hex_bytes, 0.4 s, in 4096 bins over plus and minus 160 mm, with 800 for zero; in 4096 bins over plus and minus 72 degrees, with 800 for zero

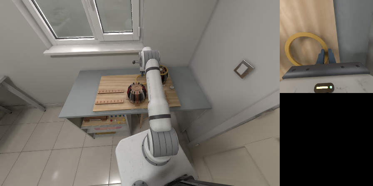R 27 711 811, 0 100 1, 4 -1 100, 12. Base. Head -20 52. Camera 760, 0 78 62, 100 0 0

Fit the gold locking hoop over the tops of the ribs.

805806396800800800EAE800800800800800
